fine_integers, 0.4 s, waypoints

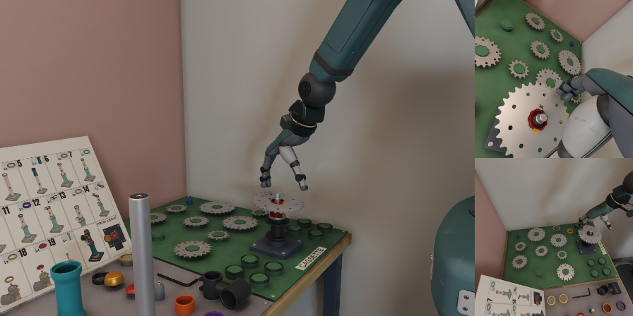R 510 -128 159, -15 6 -99, 93 -32 -16, 96, tips 15 -21 118, 21 111 121, 4 112 122. Base. Camera 83 632 405, 58 -79 -20, -81 -59 -1
50973,-12795,15889,-24445,-17474,1254,9600,1514,-2106,11830,2113,11107,12135,408,11243,12209,0,0,0

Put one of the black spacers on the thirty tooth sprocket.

50488,-13149,15089,-23835,-17216,2091,9600,1508,-1044,12154,2109,9972,12529,411,10452,12432,-2,0,-1
